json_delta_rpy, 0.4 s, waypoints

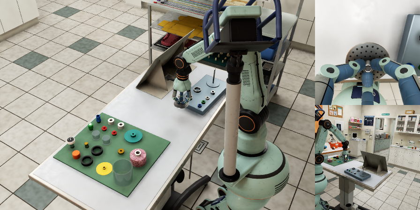R 351 70 129, 0 0 -100, -26 -97 0, 10, tips 0 -12 147, 11 7 147, -11 7 146. Base. Camera -574 1036 1225, 58 -50 -64, -66 -75 0

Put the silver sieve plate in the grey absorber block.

{"arm": {"position": {"x": 29.1, "y": -136.0, "z": 29.4}, "rotation": {"roll": -0.5, "pitch": -0.2, "yaw": -26.3}, "grip": 0.00, "thumb": {"thumb_x": 0.0, "thumb_y": 11.8, "thumb_z": -5.9}, "index": {"index_x": -14.5, "index_y": -9.2, "index_z": -8.8}, "middle": {"middle_x": 12.8, "middle_y": -7.8, "middle_z": -7.9}}, "base": {"forward": 0.0, "left": 0.1, "turn_left": 0.0}}
